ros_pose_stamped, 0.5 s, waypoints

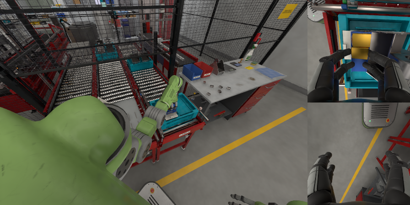R 355 -292 198, 0 0 -100, 0 100 0, 126, tips 18 -74 147, 18 74 147, -18 74 147, -18 -74 147. L 623 353 225, 0 2 -100, 41 91 2, 31, tips 18 22 146, 18 -25 147, -18 -17 145, -18 18 145. Base. Head 43 46. Camera 92 55 881, 51 48 -72, 68 -73 0
right_pose: {position: {x: 0.3548, y: -0.2917, z: 0.1979}, orientation: {x: 0.000, y: -1.000, z: 0.000, w: 0.001}}
right_gripper: {position: 0.1261}
right_thumb: {thumb_x: 0.0184, thumb_y: -0.0738, thumb_z: 0.1467}
right_index: {index_x: 0.0184, index_y: 0.0737, index_z: 0.1467}
right_middle: {middle_x: -0.0184, middle_y: 0.0737, middle_z: 0.1467}
right_ring: {ring_x: -0.0184, ring_y: -0.0737, ring_z: 0.1467}
left_pose: {position: {x: 0.6225, y: 0.3528, z: 0.2248}, orientation: {x: -0.211, y: -0.977, z: -0.010, w: 0.002}}
left_gripper: {position: 0.0309}
left_thumb: {thumb_x: 0.0183, thumb_y: 0.0221, thumb_z: 0.1460}
left_index: {index_x: 0.0184, index_y: -0.0249, index_z: 0.1466}
left_middle: {middle_x: -0.0184, middle_y: -0.0175, middle_z: 0.1449}
left_ring: {ring_x: -0.0184, ring_y: 0.0179, ring_z: 0.1447}
base: {forward: 0.0000, left: 0.0000, turn_left: 0.000}
head: {pan: 0.750, tilt: 0.799}

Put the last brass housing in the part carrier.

right_pose: {position: {x: 0.3550, y: -0.2915, z: 0.1979}, orientation: {x: 0.000, y: -1.000, z: 0.000, w: 0.001}}
left_pose: {position: {x: 0.6226, y: 0.3529, z: 0.2241}, orientation: {x: -0.211, y: -0.977, z: -0.010, w: 0.002}}
left_gripper: {position: 0.0389}
left_thumb: {thumb_x: 0.0183, thumb_y: 0.0279, thumb_z: 0.1462}
left_index: {index_x: 0.0184, index_y: -0.0304, index_z: 0.1469}
left_middle: {middle_x: -0.0184, middle_y: -0.0240, middle_z: 0.1455}
left_ring: {ring_x: -0.0184, ring_y: 0.0239, ring_z: 0.1452}
base: {forward: 0.0000, left: -0.0001, turn_left: 0.000}
